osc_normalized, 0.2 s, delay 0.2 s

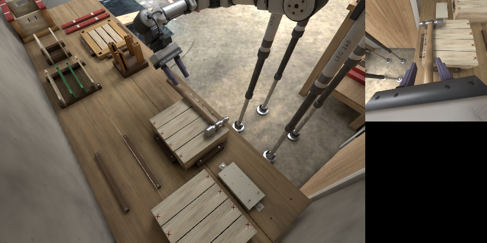R 648 -138 141, -10 71 -70, 97 23 10, 48. Base. Camera 932 329 686, -27 -47 -84, -81 59 -7

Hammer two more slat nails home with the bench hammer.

[0.006, -0.020, -0.013, 0.050, 0.050, -0.117, 0.12, 0.000, 0.000, 0.000]
